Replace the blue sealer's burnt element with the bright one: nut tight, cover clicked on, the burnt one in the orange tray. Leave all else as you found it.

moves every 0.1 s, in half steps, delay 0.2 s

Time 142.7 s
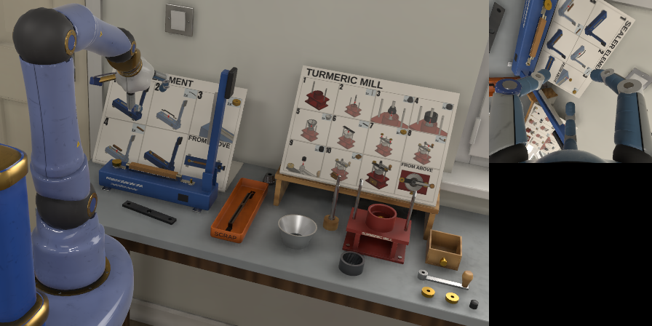C529 R453653612512568572522427565071t500457647i537522647m462522647e431586490

hold
hold
hold
hold
hold
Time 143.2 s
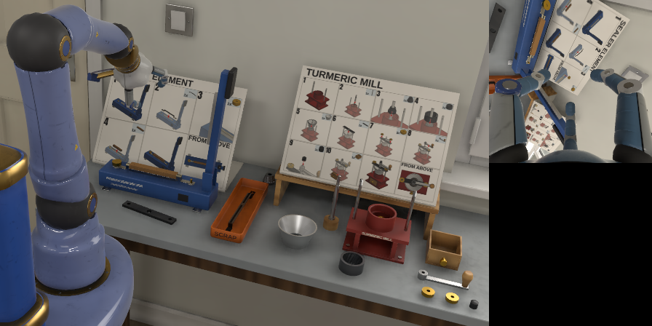C529 R453651610512568572522427565071t500457647i537522647m462522647e431587488

hold
hold
hold
hold
hold
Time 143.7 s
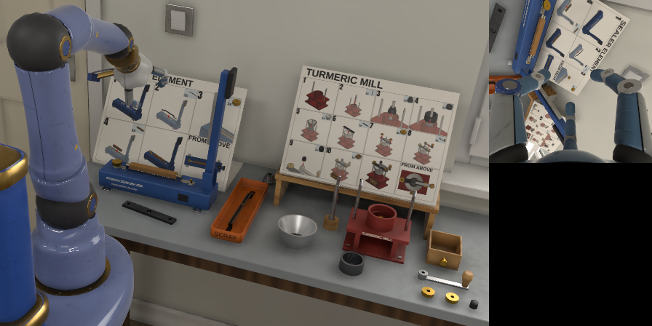C529 R453651610512568572522427565071t500457647i537522647m462522647e431587488

done
